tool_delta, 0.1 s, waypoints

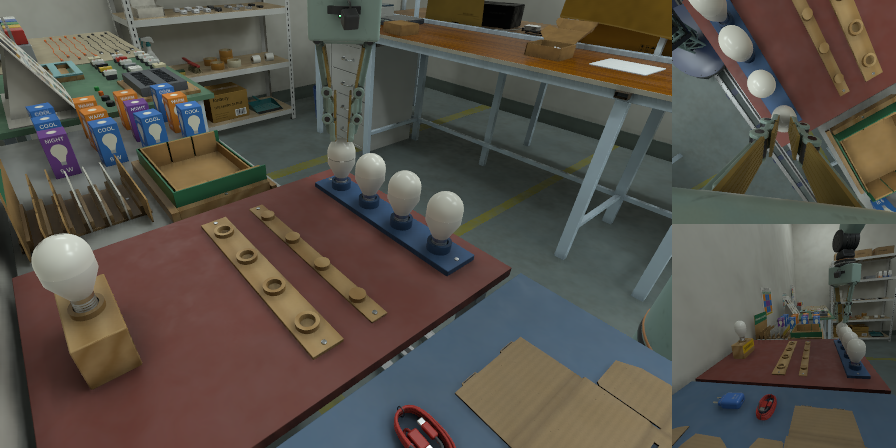R 12 292 756, -1 100 0, -100 -1 4, 20. Base. Camera 436, 0 57 82, 100 0 0

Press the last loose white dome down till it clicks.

R500500502502500500500 B500500500
